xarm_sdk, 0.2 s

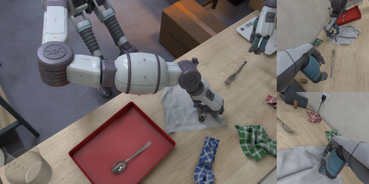R 871 15 868, 0 0 -100, 89 45 0, 5, tips 24 40 133, 26 76 135, 9 54 93. L 780 352 977, 1 0 -100, -71 70 -1, 34, tips 21 -31 153, 29 -85 155, 6 -85 155. Base. Camera 1067 -472 1790, -41 29 -87, 58 81 0
right.set_servo_cartesian([871.1, 14.7, 867.7, -180.0, -0.2, 116.9])
right.set_gripper_position(34)
right.move_thumb(24.1, 40.1, 133.4)
right.move_index(26.4, 76.2, 135.3)
right.move_middle(8.8, 54.3, 92.6)
left.set_servo_cartesian([779.8, 351.8, 977.2, -179.7, 0.6, -134.5])
left.set_gripper_position(242)
left.move_thumb(21.3, -30.7, 153.1)
left.move_index(29.4, -84.8, 154.9)
left.move_middle(5.8, -85.1, 154.8)
base.move(0.0, 0.0, 0.0)

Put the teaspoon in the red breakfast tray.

right.set_servo_cartesian([870.0, 14.5, 864.0, -180.0, -0.3, 117.1])
right.move_thumb(24.2, 40.4, 133.6)
right.move_index(26.1, 76.7, 135.4)
right.move_middle(8.8, 54.3, 92.7)
left.set_servo_cartesian([779.8, 351.7, 977.4, -179.7, 0.6, -134.5])
left.set_gripper_position(241)
left.move_thumb(21.4, -30.6, 153.1)
left.move_index(29.4, -84.9, 154.9)
base.move(0.1, 0.0, 0.0)
